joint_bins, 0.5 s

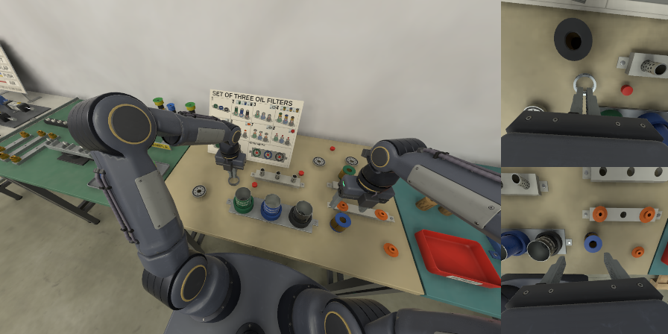R joints -14 3 -1 113 -21 70 15, 352 -209 152, 0 0 -100, 10 -100 0, 74. L joints -7 26 -2 103 -24 55 20, 448 203 51, 0 0 -100, 0 -100 0, 6. Torso joints 462. Base. Camera 47 20 621, 62 16 -77, 25 -97 0

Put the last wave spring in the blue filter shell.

128 128 128 128 128 128 128 171 131 140 125 135 124 107 131 18 128 128 128 128
